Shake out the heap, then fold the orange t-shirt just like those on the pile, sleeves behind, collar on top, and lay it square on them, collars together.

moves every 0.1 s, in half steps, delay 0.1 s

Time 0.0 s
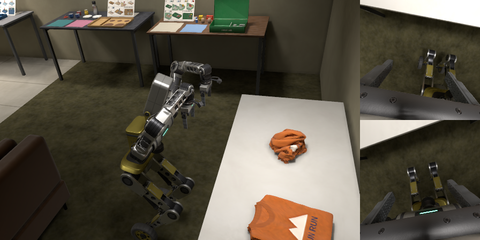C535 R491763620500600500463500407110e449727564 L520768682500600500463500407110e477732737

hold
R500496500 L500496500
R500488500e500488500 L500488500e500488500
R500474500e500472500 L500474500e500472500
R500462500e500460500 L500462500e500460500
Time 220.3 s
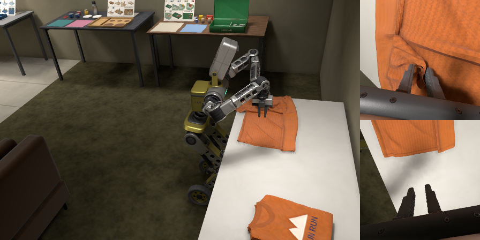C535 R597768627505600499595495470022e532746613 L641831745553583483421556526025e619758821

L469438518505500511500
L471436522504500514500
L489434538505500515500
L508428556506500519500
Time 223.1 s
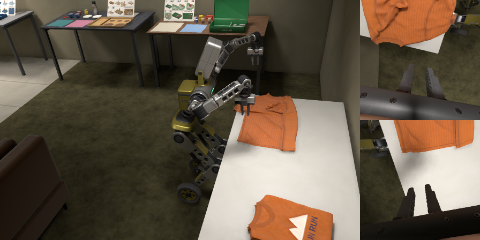C535 R573768635505600499595494470022e509746620 L621768799505600499405505531025e576749846

hold
hold
hold
R498532514501500502533 L483532488500514500527
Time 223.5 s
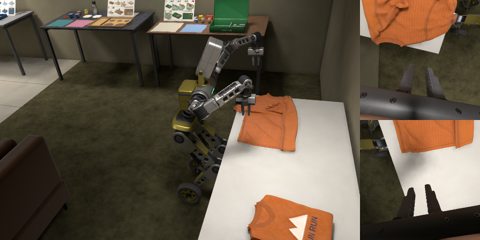C535 R575768635505600499595495470022e509746620 L622768798505600499405505531025e577749846

R494564531 L466564478501530502500
R492578536501500502500 L460576474502536504500
R492578536501500502500 L459574472501536502500
R492576536501500502500e494520492 L459574472501534502500
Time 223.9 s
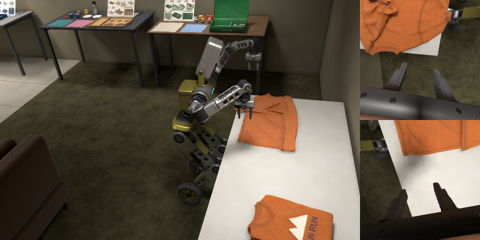C535 R573781641504600499595496470055e508752617 L615781794503600499414503550052e576756850

R492576536501500502500e495516494 L459574472501534502500
R492576536501500502500e499516494 L461574472501534502500
R492576536 L462574473501536502500
R492576536501500502500 L460574474502536504500e502512504
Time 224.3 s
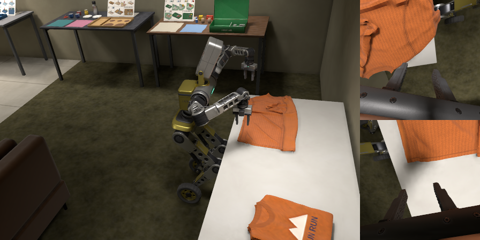C535 R572798649502600499595498469055e508756616 L606797788502600499430502571052e576761852

R493576538502500504500 L460574474501534502500
R494576536 L459574472501534502500
R493570534501500502500 L462570475501532502500
R495542522 L477542484501520502500
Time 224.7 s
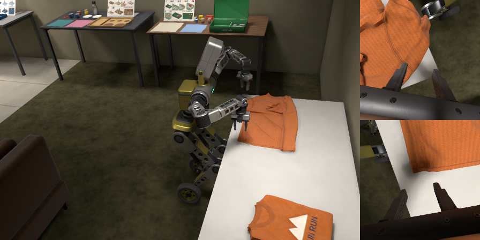C535 R570814657500600500595500469055e512759615 L597814782500600500451500587052e578763851

R499514507
hold
hold
L500500500
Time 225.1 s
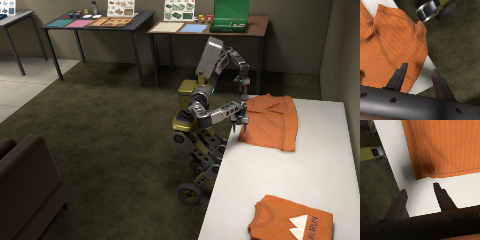C535 R570818658500600500595500469055e512759615 L595817781500600500456500590052e579763851

L500500500
hold
R502498499 L502500499
hold
R502500499
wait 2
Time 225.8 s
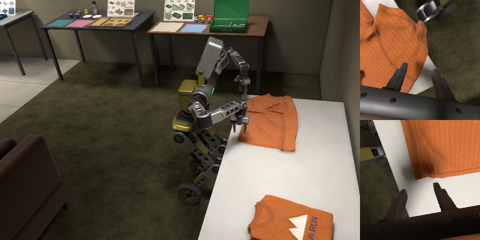C535 R570818658500600500595500469055e512759615 L596817781500600500455500590052e579763851

R501522508 L500524504500506500500
R505544515e519500503 L500550509500510500500
R508552518e523500503 L499560512500512500500
R507550516 L499556512500512500500
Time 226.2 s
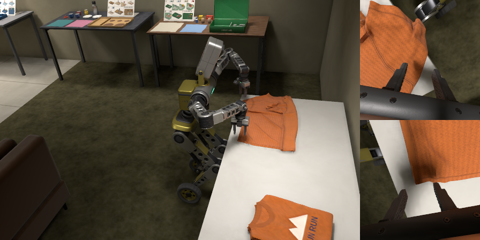C535 R571825661500600500595500470055e516759616 L596825782500600500461500592052e579767852

R504548509 L499550507
R502542504 L499544503
R501540502 L500540500
R498538501 L500536500
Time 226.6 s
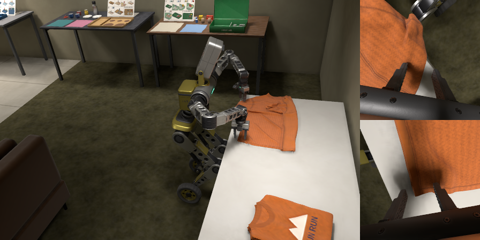C535 R572835662500600500595500469055e519762616 L595835783500600500464500593052e579770852

R500522500 L500524500
R500506500
hold
hold
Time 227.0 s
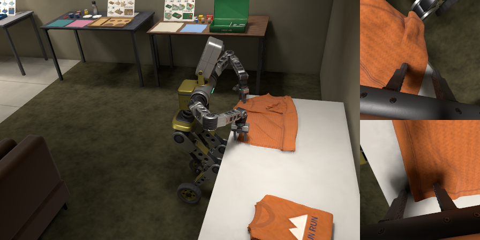C535 R571838662500600500595499469055e520763616 L596838783500600499464501593051e579771852

hold
R500502500501500502460 L498506501501500502460
R500502500501500502460 L498506501501500502460
R500502500501500502460 L499506503503500501460
R498502501501500502490 L499506503503500501494
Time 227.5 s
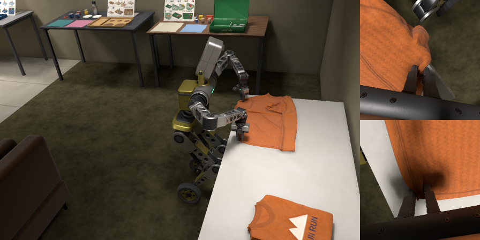C535 R572838662500600500595500469010e520763616 L596838783501600499464501593003e579771853

R498504501501500502495 L499508503503500501495
R498504501500500500495
hold
hold
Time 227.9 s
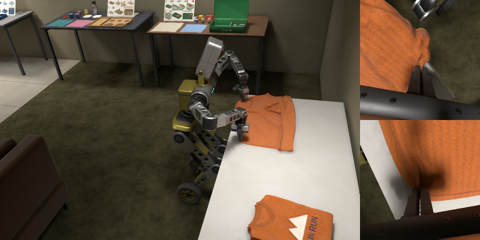C535 R572838662501600500595499469004e520763616 L596838783501600499464501593003e579771852

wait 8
R509494487 L507492497501496502500
R518484472 L516476491501490502500
R524476465 L520464486501488502500
R520476467 L519464489500488500500
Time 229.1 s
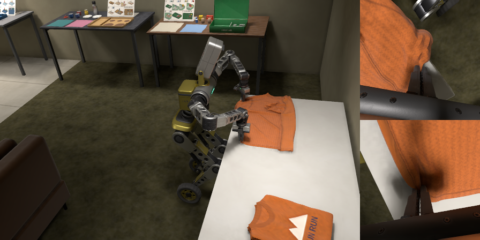C535 R574836658500600500595500470004e518763615 L598834781500600500460500592003e581769851

R512486479 L513478494
hold
R500500500 L500498500
Re501492502
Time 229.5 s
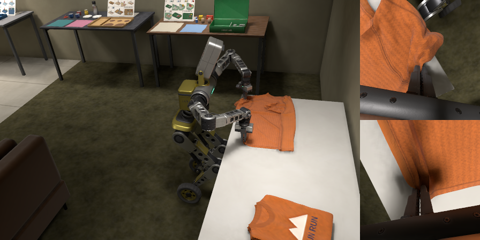C535 R576833655500600500595500469004e518763615 L600830780500600500456500590003e581768850

hold
hold
R500500500
hold
R498500495 L502502504
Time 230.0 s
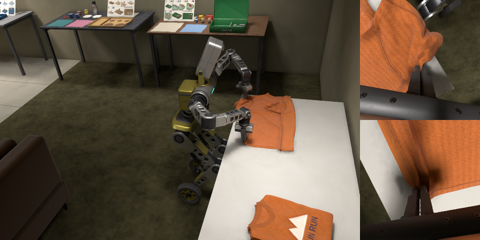C535 R576833655500600500595500469004e518762615 L600830780500600500456500590003e581768850

R494500483 L505502511
R494500481 L503500512
hold
L501500502
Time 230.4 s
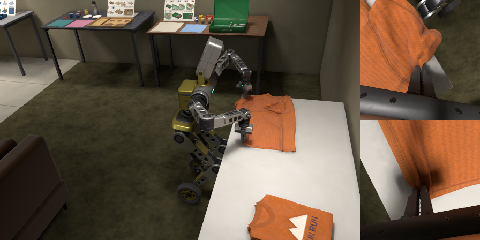C535 R575833652500600500595500469004e515763615 L600830782500600500456500590003e580769851

hold
hold
R499500492 L502500504
R496500486 L502500505
R497500488 L502500505
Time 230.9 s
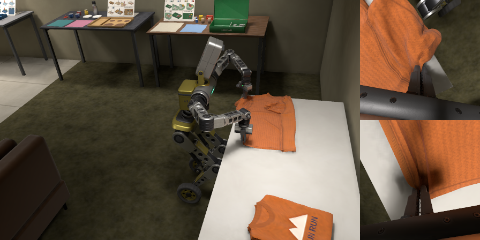C535 R575833651500600500595500469004e514764614 L601830783500600500456500590003e579769852

hold
L500500500
hold
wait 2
R505494498502500505500 L514484496500486500500
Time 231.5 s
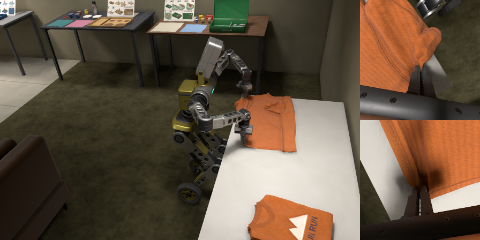C535 R575833650500600500595500469004e514764614 L601830783500600500456500590003e579769852

R514486496503500512500 L525468491500472500500
R517482494504500514490 L531462490501468502500
R516480497504500514500 L531462490500470500500
R515480495504500514500 L531462490500468500500
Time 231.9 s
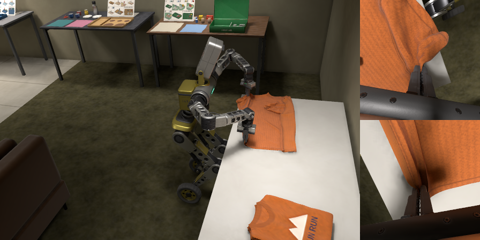C535 R578829649491600503595509470004e519761616 L607823781500600500438500579003e582766849

R515480495504500514500 L529462491502468499500
R518486496505500511500 L529472491500470500500
R518492496504500509500 L531480490500470500500
R517494494502500510500 L531486490500470500500
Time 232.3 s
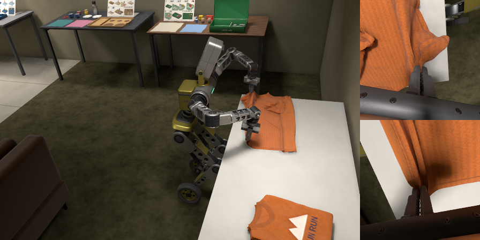C535 R582826648483598506594518470004e525760618 L613816779499600500422500562003e585762846

R519492494502500510500 L531486490500470500500e511480482
R520492495502500510500 L531486490500470500500
R518492496502500510500e529492515 L531484490499470498500
R517492494502500510500e526492514 L532486492499470498500
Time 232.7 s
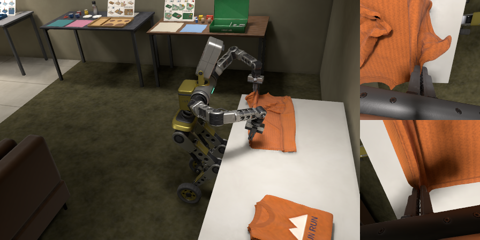C535 R586824647475597508592526470004e532759621 L620813777500600500410500543003e588759842

R519492494503500507500e526494514 L532486492500470500500
R518500496504500509500e528502514 L531498490500470500500
R516506497502500510500 L529512491502470499500
R514508496502500510500 L530516493502470499500
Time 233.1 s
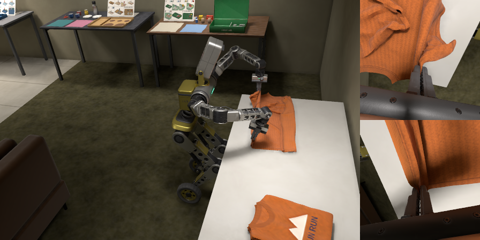C535 R590824646469595510590533471004e538759624 L627813775500600500402500522003e590757838

R513506494502500510500 L529516491500470500500
R514508496502500510500 L529516491499470498500
R514508498504500509500 L529516491500470500500
R514506496504500509500 L532516492500470500500
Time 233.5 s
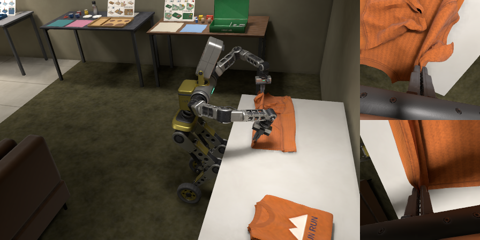C535 R593826645462592512587540472004e543761627 L633816773500600500400500499003e594757834

R515506495502500510500 L532518492500470500500
R514510496503500512500 L530522493499468503500
R512514497503500512500 L527528492496466506500e516504477
R512514497503500512500 L527530492497464508500
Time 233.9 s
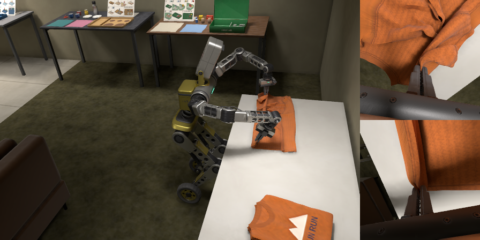C535 R596828645455588515584547473004e550764631 L639821772497600499403497476003e597758829

R512514497504500514500 L527530492497464508500
R514514496504500514500 L527532492497464508500
R512514497503500512500 L527528492496468506500
R506508499503500507500 L517516494497480503500
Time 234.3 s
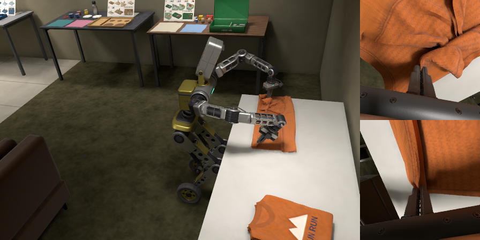C535 R598831644447583517579556474004e557770636 L645828770492600495413491452003e601761824

R502502499
hold
hold
hold
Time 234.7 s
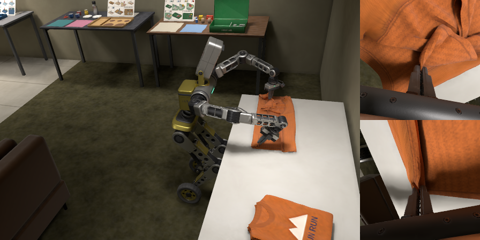C535 R599831644446582518578557475004e558771637 L646828770492599494415490449003e601762824

hold
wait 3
R500502500501500502500 L500506500492500512500
R502506499502500505500 L500512500487500524500
R504508500501500508500 L502516499483500530500
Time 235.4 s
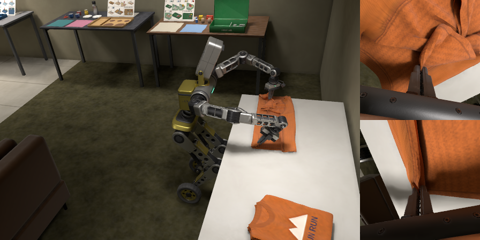C535 R599831644445581518578558475004e559772638 L646829770483598490416480450003e602764823

R504506498501500508500 L502514499484500527500
L502508499490500516500
L500502500
R498500501
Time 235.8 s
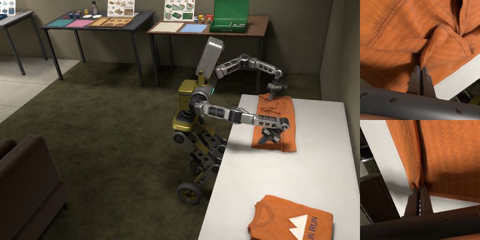C535 R599832643442579519576561475004e561774640 L646831770471594482419466452003e604768821

hold
hold
R500500500500500500518 L500500500501500502519
hold
L500500500
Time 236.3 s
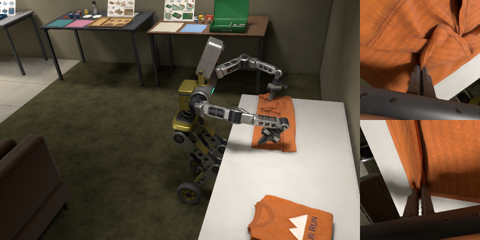C535 R599832644442580519576561475022e561773640 L646831770470594482419466452003e604768820

hold
hold
hold
hold
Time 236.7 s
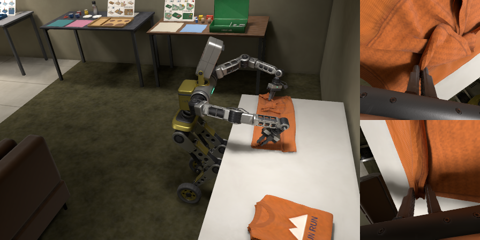C535 R599832644442579519576561475022e561773640 L646831770470594482419466452022e604768820

hold
hold
hold
R509488496498500496500 L506484504501504497500
R524466489499500492500 L520456511503512492500e500474489
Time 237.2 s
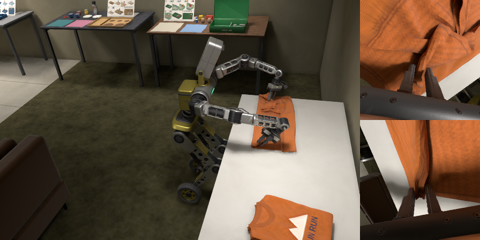C535 R600831643443580518576560475022e561773640 L647830770471594483419466453022e604768820

R534450487497500488500 L529434515506518489500e499464483
R537446485496500486500 L530428517508520488500e500466480
R532442483495500485500e509468520 L527430516506522489500e498470481
R521434478494500481500e488452499 L523434516501526488500e496472486
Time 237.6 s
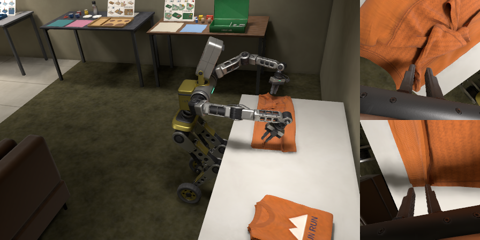C535 R607820640451586516582551474022e563768645 L653815774477597491410475464022e604761816

R511428475492500477500e473444479 L519436518501530488500
R508428474492500477500e469446479 L517434519501532488500
R511428475492500477500 L516434517501530488500
R511428475492500477500 L516436517501530488500
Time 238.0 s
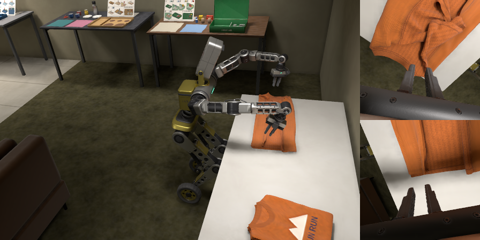C535 R610804635467594511589535471022e557757641 L657801777484599496402484486022e603755814

R509428476492500477500 L518436516500530489500
R509428476492500477500 L518436516500530489500
R512428477494500476500 L516436517501530488500
R511428475494500476500e479464503 L517434514501532488500
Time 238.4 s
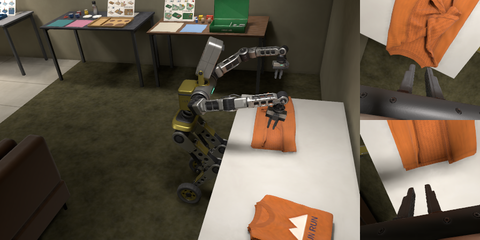C535 R612788630483598506594517470022e552749640 L661787781492600499401492509022e602750811

R511428475492500477500e482464508 L518436516501532488500
R511426475492500477500e486468508 L518436516501530488500
R509442481494500483500 L512450512500524491500
R503472492 L507476506
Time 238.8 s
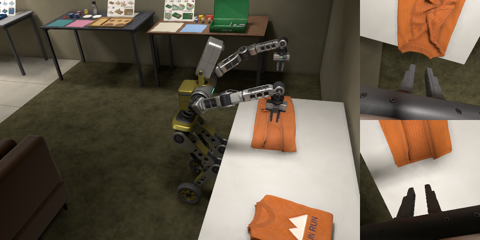C535 R614773624499600501595501469022e549742641 L664774784500600500405500530022e601745806

R502496499
hold
hold
hold
hold
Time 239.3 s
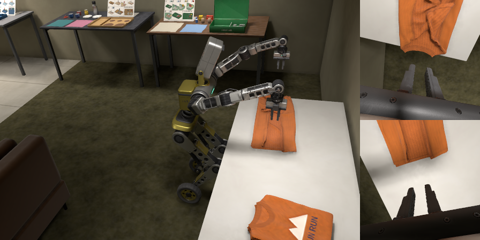C535 R614773624500600500595501469022e549742642 L664773784500600500405500531022e601745805

R500502500
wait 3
B500500498
B500500490
B500500479
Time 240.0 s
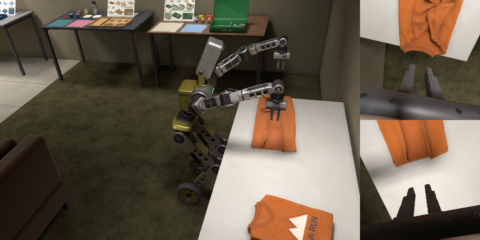C535 R614773624500600500595501469022e547742641 L665773784500600500405500531022e602745804

R497500499 L498500496 B500500468
B500500459
L501498497 B500500450
R499500498 B500500441
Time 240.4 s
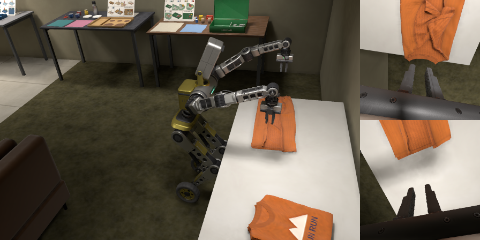C535 R600773614500600500591501459022e535742637 L668773767500600500409500541022e608745793

B500500434
L499500498 B500500429
L499500498 B500500425
R497500499 B500500421
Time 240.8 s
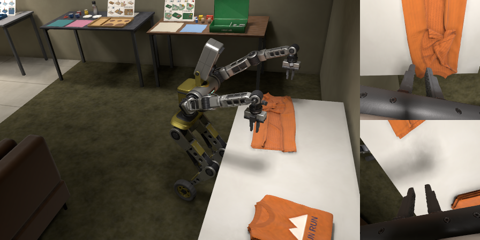C535 R572773597500600501581500441022e512742633 L669773733500600500419500558022e616745770

B500500420
B500500421
L500500500 B500500423
B500500427
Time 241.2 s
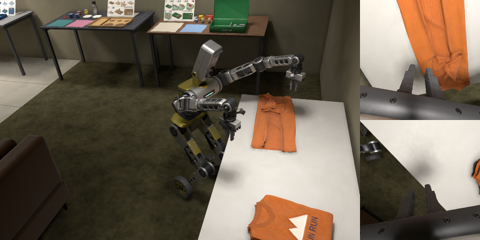C535 R535773586500600501565500424022e485742635 L662773695500600500435500576022e620745743

B500500432
R503500501 B500500438
L501500502 B500500445
B500500454
